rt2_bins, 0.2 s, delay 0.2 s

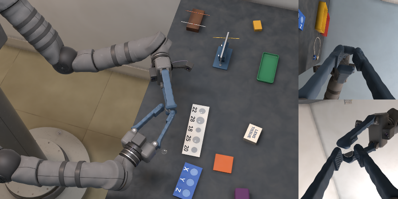R 685 124 990, 20 98 0, -98 20 0, 25. L 693 146 989, 55 -83 3, 0 3 100, 19. Camera 965 -454 2169, -25 44 -86, 91 42 -5

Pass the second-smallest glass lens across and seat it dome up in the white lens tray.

0 128 126 128 127 129 127 199 129 133 125 132 128 128 222
